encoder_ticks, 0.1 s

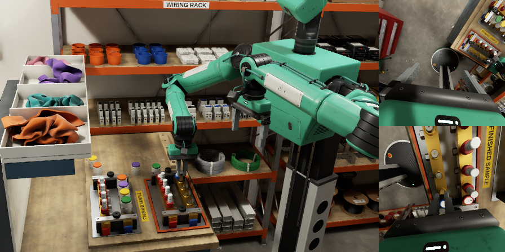R joints 30 56 -62 129 -129 90 -4, 368 -239 116, -1 1 -100, 94 -35 -1, 13. L joints 106 43 -83 129 110 -96 88, 400 141 465, 0 0 -100, 0 -100 0, 110. Torso joints 840. Base. Camera 1224 999 1039, -52 -74 -43, -83 55 6
2388,2683,1343,3521,584,3068,2000,13,3254,2536,1104,3515,3305,953,3049,110,840,0,0,2048

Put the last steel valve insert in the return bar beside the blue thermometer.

2387,2681,1341,3516,581,3065,1997,0,3254,2536,1104,3514,3305,953,3048,110,840,0,0,2048
